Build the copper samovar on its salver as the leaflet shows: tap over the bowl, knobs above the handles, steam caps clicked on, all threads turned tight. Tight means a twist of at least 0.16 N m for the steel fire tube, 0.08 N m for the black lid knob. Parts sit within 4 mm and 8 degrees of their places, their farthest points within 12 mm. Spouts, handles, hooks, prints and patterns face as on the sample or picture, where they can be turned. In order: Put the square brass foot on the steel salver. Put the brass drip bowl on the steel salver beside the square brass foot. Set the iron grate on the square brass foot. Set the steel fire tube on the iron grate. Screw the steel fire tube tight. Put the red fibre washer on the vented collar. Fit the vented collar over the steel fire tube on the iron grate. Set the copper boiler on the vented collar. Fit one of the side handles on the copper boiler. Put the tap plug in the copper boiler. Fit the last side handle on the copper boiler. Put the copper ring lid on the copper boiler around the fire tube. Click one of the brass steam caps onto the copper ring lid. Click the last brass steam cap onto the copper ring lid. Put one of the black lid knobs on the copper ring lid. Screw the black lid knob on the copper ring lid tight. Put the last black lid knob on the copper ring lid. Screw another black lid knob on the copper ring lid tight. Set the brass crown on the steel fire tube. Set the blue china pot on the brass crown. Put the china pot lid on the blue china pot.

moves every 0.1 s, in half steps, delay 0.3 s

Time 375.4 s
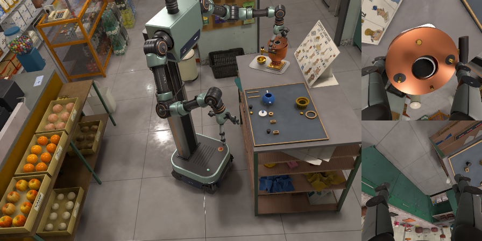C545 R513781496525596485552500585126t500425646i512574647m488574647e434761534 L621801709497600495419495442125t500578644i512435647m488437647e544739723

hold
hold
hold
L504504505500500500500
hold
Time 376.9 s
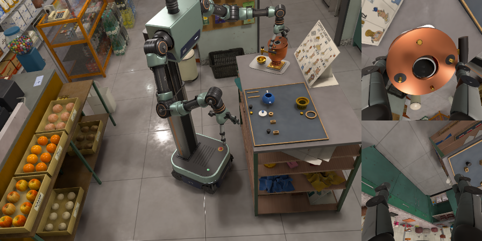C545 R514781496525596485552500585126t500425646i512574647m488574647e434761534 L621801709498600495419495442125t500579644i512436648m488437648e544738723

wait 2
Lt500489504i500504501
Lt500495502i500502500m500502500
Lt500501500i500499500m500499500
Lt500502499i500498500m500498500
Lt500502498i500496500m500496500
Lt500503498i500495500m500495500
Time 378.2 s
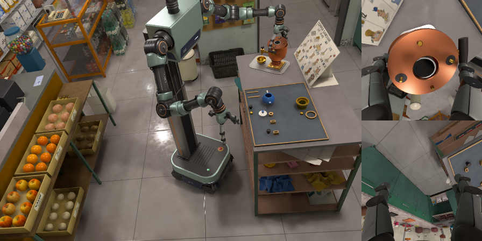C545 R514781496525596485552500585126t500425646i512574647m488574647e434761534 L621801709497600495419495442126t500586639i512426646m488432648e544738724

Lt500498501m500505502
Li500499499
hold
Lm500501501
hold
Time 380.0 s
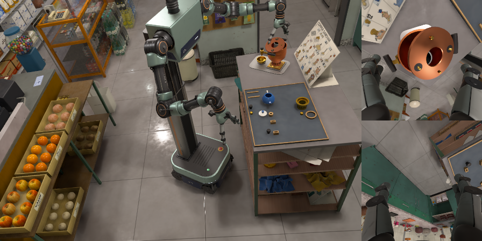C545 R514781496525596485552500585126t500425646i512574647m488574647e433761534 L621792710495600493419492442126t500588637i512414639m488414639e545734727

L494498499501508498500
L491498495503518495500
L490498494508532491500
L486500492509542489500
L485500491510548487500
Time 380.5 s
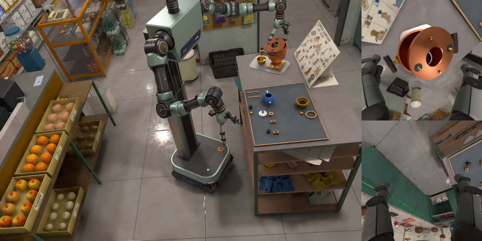C545 R514781496525596485552500585126t500425646i512574647m488574647e434761534 L621792709496600494417493445126t500588637i512414639m488414639e545734727

L486500489512550488500
L486500489513550489500
L486502489513552489500
L485502491515552490500
L486500489516550493500
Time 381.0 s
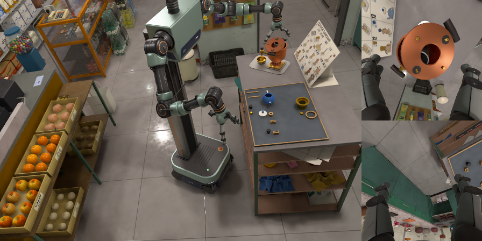C545 R514781496525596485552500585126t500425646i512574647m488574647e433761534 L619792707505600503402506482126t500588637i512414639m488414639e541734731

L486500489518550494500
L487502490519550495500
L486502489519550495500
L485502491521550496500
L486500492521546496500
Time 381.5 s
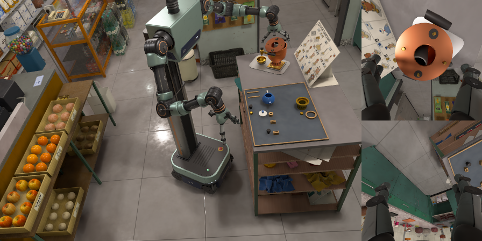C545 R514781496525596485552500585126t500425646i512574647m488574647e434761534 L616793705516598513405511530126t500588637i512414639m488414639e537734735

L486500492520544498500
L488500493517534499500
L491500495512522500500
L495500497505512499500
L497498501503504499500
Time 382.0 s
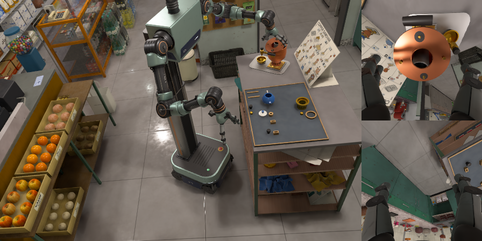C545 R514781496525596485552500585126t500425646i512574647m488574647e434761534 L614794702525594522425505566126t500588637i512414639m488414639e533737735

hold
hold
hold
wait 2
L498498499
hold
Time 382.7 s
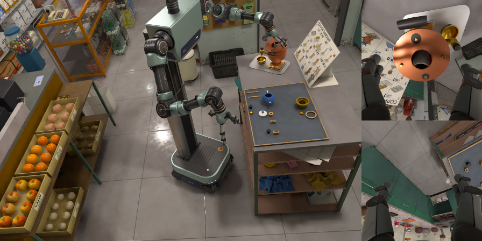C545 R514781496525596485552500585126t500425646i512574647m488574647e434761534 L613794702528593524432501574126t500588637i512414639m488414639e532738735

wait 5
L501512505500502500500t500496503i500504503m500504503
L505526510
L508532510t500496503
L506526509t500495502i500504502m500505502
L502516504t500499501i500501501m500501501
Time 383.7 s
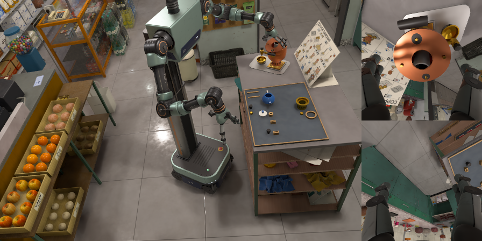C545 R514781496525596485552500585126t500425646i512574647m488574647e434761534 L613795702528593524433501574126t500587638i512414639m488414639e532739734

hold
L497498501
hold
Lt500495502i500506503m500507503
Lt500487504i500514504m500515504
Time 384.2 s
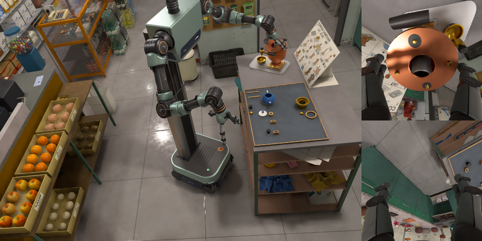C545 R514781496525596485552500585126t500425646i512574647m488574647e434761534 L615801704528593524433501574126t500582641i512418642m488419642e531743731

Lt500488504
Lt500493503i500509502
Lt500505499i500504502m500504502
Lt500501500i500507503m500507503
Lt500494503i500510504m500510504
Lt500490504m500509503
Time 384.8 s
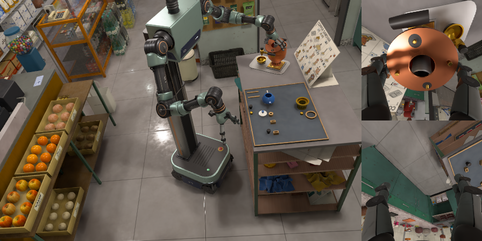C545 R514781496525596485552500585126t500425646i512574647m488574647e434761534 L615801704528593524433501574126t500575644i512428645m488429645e531743731

Lt500484506i500512502m500512502
Lm500512501
hold
Lt500487505
hold
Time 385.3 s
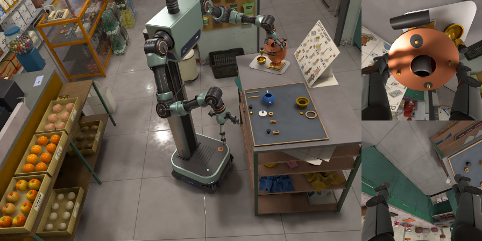C545 R514781496525596485552500585126t500425646i512574647m488574647e434761534 L615801703528593524433501574126t500577644i512431647m488431647e531743732

hold
L500494504494500506500
L503490507490502513500
L508486510488502516500
L509488508487502518500t500485505
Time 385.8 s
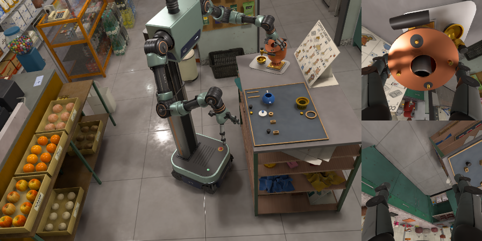C545 R514781496525596485552500585126t500425646i512574647m488574647e434761534 L615801703528593524433501574126t500577644i512431646m488432646e531743732

L509490508485504517500
L511490509486506515500
L513492510488506516500
L513494510490504517500
L513494510489504514500
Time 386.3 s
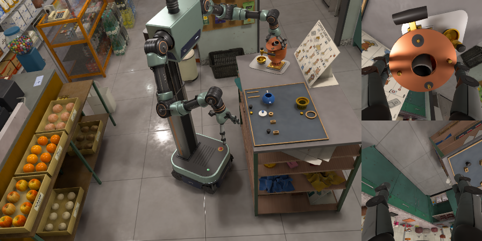C545 R514781496525596485552500585126t500425646i512574647m488574647e434761534 L617799705514598511435500576126t500576645i512433646m488434646e536739732

L511494509490504513500
L506494506492504509500
L499498506t500494502i500512501m500511501
Lt500505496i500494498m500492499
L494500506i500491498m500490499
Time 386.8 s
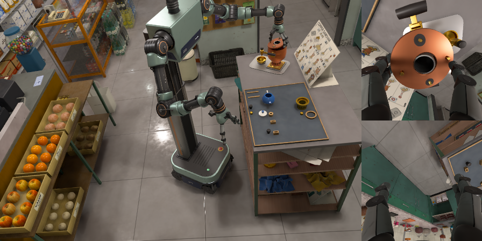C545 R514781496525596485552500585126t500425646i512574647m488574647e434761534 L621798707501600501438500579110t500565649i512437648m488439647e542738726

L494500506t500507496i500490499m500488499
Lt500503498i500494499m500495499
Lt500501500m500499500
Li500501500m500502500
Li500503500
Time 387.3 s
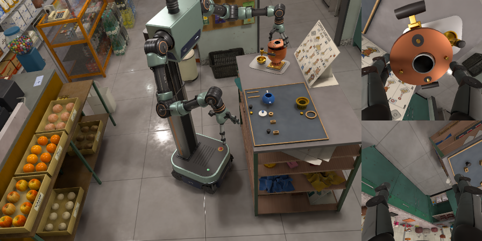C545 R514781496525596485552500585126t500425646i512574647m488574647e433761534 L621798708500600500439500579122t500569645i512430646m488430646e543738725

Li500503501
L497494501t500495500i500506501m500505500
L497478501t500489500i500514501m500513500
L494460499t500489500
L486452489500502500500t500492500i500511500m500512500
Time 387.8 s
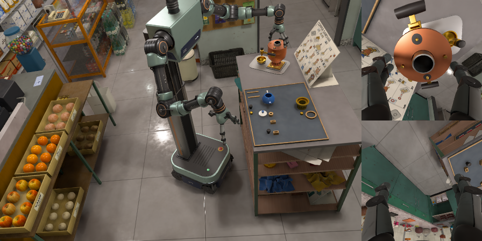C545 R514781496525596485552500585126t500425646i512574647m488574647e434761534 L621798708500600500438500579120t500569646i512432646m488432646e543738725

L473456474500504500500t500495500i500511500m500512500
L453480455500506500500t500496500i500511500m500513500
L437506438500508500500t500495500i500511500m500512500
L425528427499508502500t500492499i500511499m500512500
L423538423497508501500t500491500i500511500m500512500
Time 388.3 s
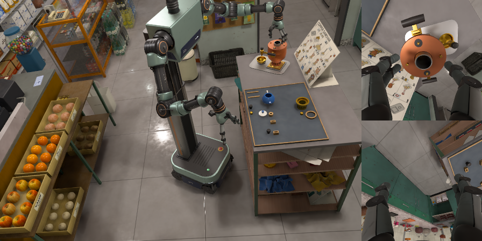C545 R514781496525596485552500585126t500425646i512574647m488574647e433761534 L618789704500600501440500580089t500556646i512449647m488450646e542734729

L421546422498508499500t500491500i500512500m500512500
L425550424500508500500t500491500i500512500m500512500
L425552427500508500500t500491500i500512500m500512500
L427554428500506500500t500489500i500512500m500510500
L427554428500506500500t500488500i500505500m500505500
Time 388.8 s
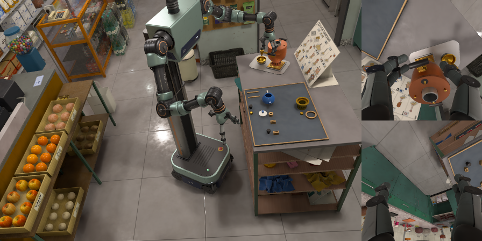C545 R514781496525596485552500585126t500425646i512574647m488574647e434761534 L599799685500600500446500584062t500545646i512465647m488468647e534742730

L429554429499508502500t500488500i500505500m500504500
L429554431499508502500t500488500i500503500m500502500
L436550440500506500500t500497499i500505499m500504499
L451536454500504500500t500490496i500510497m500509497
L469522470500504500500t500497499i500502499m500501499
